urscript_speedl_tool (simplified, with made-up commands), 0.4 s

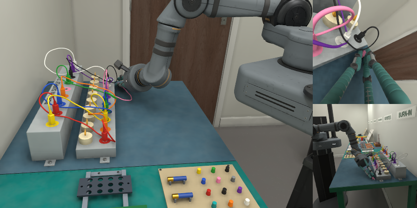R -127 394 988, -49 42 76, -23 -91 35, 15. Base. Camera 415, 3 44 90, 100 -6 0

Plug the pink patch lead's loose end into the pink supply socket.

speedl(in_tool([0.001, 0.001, -0.025, 0.00, 0.00, 0.00]), a=5)
rq_move(255)
set_base([0.000, 0.000, 0.000])
